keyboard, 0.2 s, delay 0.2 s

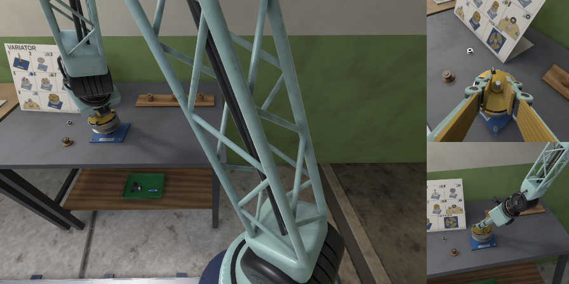R -450 480 608, -46 71 53, 76 0 65, 26. Base. Camera 607, 0 74 68, 100 0 0

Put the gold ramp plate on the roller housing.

> z15
